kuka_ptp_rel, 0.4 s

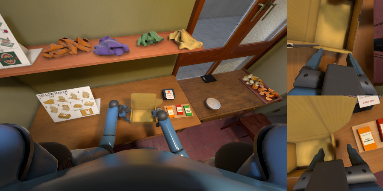R joints -19 -11 108 -10 -67 19, 463 -122 112, 52 1 -86, 2 -100 0, 75. L joints 0 1 93 22 -94 -89, 440 134 82, 0 -38 -92, -100 1 0, 79. Torso joints 820. Base. Head 0 56. Camera 99 0 914, 56 0 -83, 0 -100 0

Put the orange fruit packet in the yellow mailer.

R: PTP_REL {A1 17.39, A2 2.46, A3 -0.32, A4 11.30, A5 -5.36, A6 -22.94}
L: PTP_REL {A1 0.04, A2 -0.16, A3 0.19, A4 0.01, A5 -0.01, A6 -0.04}
L: GRIP(79.5)
